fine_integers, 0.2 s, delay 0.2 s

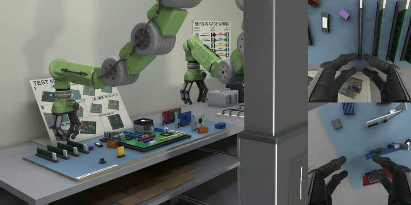R 492 -334 980, 0 0 -100, 26 97 0, 56, tips 19 -36 146, 18 36 147, -18 36 147, -18 -36 147. L 627 270 916, 0 0 -100, -2 100 0, 14, tips 18 15 147, 18 -15 147, -18 -15 147, -18 15 147. Base. Camera -613 968 1258, 72 -68 -16, -69 -72 -4
49161,-33373,97986,-4040,-31153,-48,5573,1861,-3593,14641,1842,3580,14671,-1842,3574,14661,-1842,-3591,14670,62650,27048,91611,262,-31405,3,1382,1829,1483,14651,1842,-1499,14682,-1842,-1474,14662,-1842,1463,14655,0,0,0

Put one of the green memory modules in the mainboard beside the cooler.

49176,-33357,97983,-4040,-31153,-57,5600,1861,-3553,14649,1842,3611,14674,-1842,3607,14665,-1842,-3622,14674,62776,27058,90180,324,-31398,7,1427,1830,1481,14695,1842,-1547,14710,-1842,-1532,14694,-1842,1545,14687,11,-1,1
